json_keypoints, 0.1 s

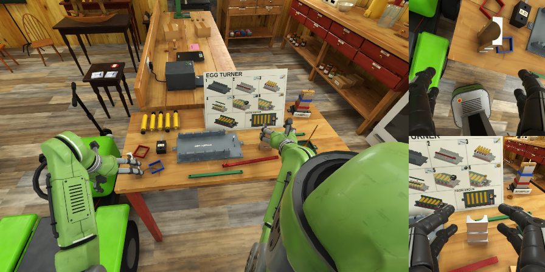R 444 -582 158, 76 -50 -41, -55 -84 0, 69, tips 18 -43 147, 18 42 147, -18 43 147, -18 -42 147. L 562 37 136, 19 -25 -95, -16 -96 22, 126, tips 18 74 147, 18 -74 147, -18 -74 147, -18 74 147. Base. Camera 102 -42 733, 59 -34 -73, -50 -86 0
{"right": {"points": [352.5, -522.5, 206.9, 468.7, -545.1, 158.0, 419.9, -619.9, 158.2], "thumb": [18.4, -42.9, 146.9], "index": [18.4, 42.3, 146.7], "middle": [-18.4, 42.7, 146.6], "ring": [-18.4, -42.0, 146.9]}, "left": {"points": [539.2, 67.2, 250.2, 550.3, -32.9, 152.3, 573.8, 107.7, 120.2], "thumb": [18.4, 74.0, 146.6], "index": [18.4, -74.1, 146.5], "middle": [-18.4, -74.1, 146.5], "ring": [-18.4, 74.1, 146.5]}, "base": [0.0, 0.0, 0.000]}

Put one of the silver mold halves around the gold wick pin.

{"right": {"points": [353.5, -523.5, 200.8, 469.8, -545.8, 151.9, 420.9, -621.0, 152.1], "thumb": [18.4, -43.2, 146.9], "index": [18.4, 42.6, 146.8], "middle": [-18.4, 42.3, 146.5], "ring": [-18.4, -42.4, 146.9]}, "left": {"points": [539.3, 67.4, 250.1, 550.4, -32.8, 152.2, 573.9, 107.8, 120.1]}, "base": [0.2, 0.0, 0.000]}
